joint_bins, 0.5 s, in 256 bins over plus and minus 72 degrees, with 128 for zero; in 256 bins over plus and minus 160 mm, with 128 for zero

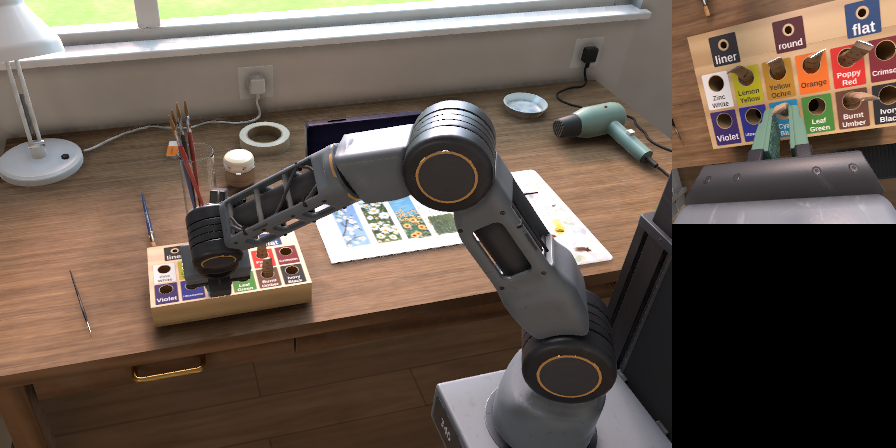R joints 28 29 98 -42 46 91, 474 -323 69, -2 -53 -85, -100 2 1, 15. Torso joints 331. Base. Camera 525 496 794, -23 -76 -61, -96 27 3

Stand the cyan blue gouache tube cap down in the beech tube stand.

128 128 128 128 128 128 80 128 128 128 128
